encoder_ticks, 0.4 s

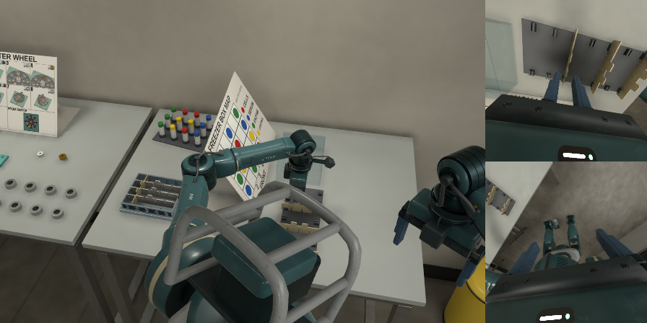R joints 135 33 -83 94 -46 115 -106, 328 -128 447, 0 0 -100, 0 -100 0, 110. L joints 82 48 -83 73 -96 89 -32, 551 344 79, 0 0 -100, -83 -56 -1, 24. Torso joints 407. Base. Camera -228 -261 1122, 50 54 -68, 72 -69 -2
3581,2421,1107,3119,1519,3357,843,110,2979,2599,1103,2877,959,3061,1689,24,407,0,0,2048

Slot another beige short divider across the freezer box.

3580,2421,1107,3119,1519,3357,843,110,2958,2595,1098,2872,951,3038,1689,24,407,0,0,2048
